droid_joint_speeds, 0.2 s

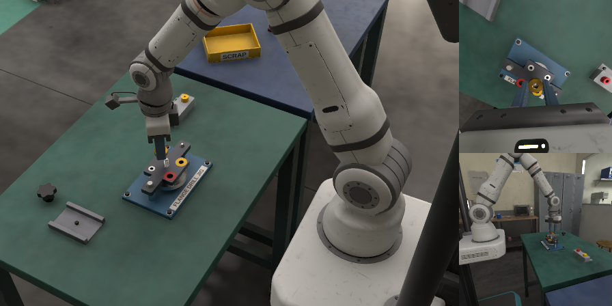R joints 3 27 117 0 35 -38, 522 -20 110, 1 0 -100, 58 -82 0, 28. Torso joints 524. Base. Camera -49 779 1099, 31 -62 -72, -90 -44 0

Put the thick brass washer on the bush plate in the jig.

[0.02, 0.01, 0.14, -0.03, -0.13, -0.20, 1.00, 0.001, 0.000, 0.000, 0.00]
